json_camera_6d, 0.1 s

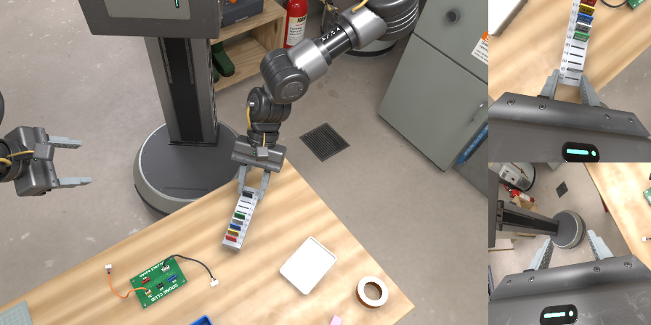R -320 0 723, 44 2 90, 33 93 -19, 66. L 17 65 866, -17 89 43, -95 -26 18, 39. Camera 790, 0 -57 -82
{"right": {"position": [-0.320, 0.000, 0.723], "rotation": [0.834, -0.376, -0.404, 0.328, 0.926, -0.185], "gripper": 0.066}, "left": {"position": [0.017, 0.065, 0.866], "rotation": [-0.270, 0.375, -0.887, -0.948, -0.263, 0.178], "gripper": 0.039}}

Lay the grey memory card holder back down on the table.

{"right": {"position": [-0.320, 0.000, 0.723], "rotation": [0.834, -0.376, -0.404, 0.328, 0.926, -0.185], "gripper": 0.066}, "left": {"position": [0.017, 0.071, 0.874], "rotation": [-0.270, 0.374, -0.887, -0.948, -0.263, 0.178], "gripper": 0.029}}
